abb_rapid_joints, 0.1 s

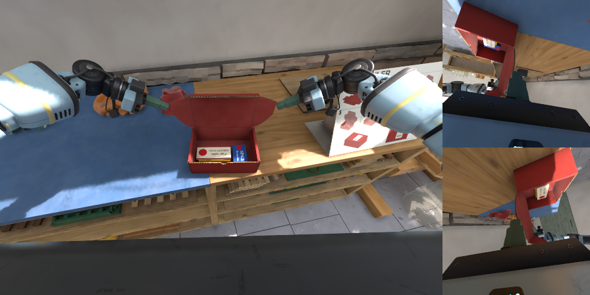R joints 93 46 -70 70 -54 64 -70, 621 -217 186, 15 81 -57, -98 18 -1, 0. L joints 106 43 -92 69 -39 56 -76, 629 181 184, 13 -80 -58, 99 16 0, 0. Torso joints 436. Base. Head -1 53. Camera 171 -2 558, 59 -2 -80, -3 -100 0
T_ROB_R: MoveAbsJ [93.0,46.2,-70.1,70.5,-54.4,63.7,-70.4], vmax, fine, tool0;
T_ROB_R: g_MoveTo 0.0;
T_ROB_L: MoveAbsJ [105.7,42.6,-92.5,68.6,-39.3,56.1,-75.5], vmax, fine, tool0;
T_ROB_L: g_MoveTo 0.0;
Set_torso [436.0];
Set_base [0.0,0.0,0.0];
Set_head [-1.5,53.5];

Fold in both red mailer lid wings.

T_ROB_R: MoveAbsJ [93.0,45.9,-70.2,70.8,-54.7,63.3,-69.9], vmax, fine, tool0;
T_ROB_R: g_MoveTo 0.4;
T_ROB_L: MoveAbsJ [105.8,42.4,-92.6,69.2,-39.6,55.5,-75.0], vmax, fine, tool0;
T_ROB_L: g_MoveTo 0.4;
Set_head [-1.3,53.4];
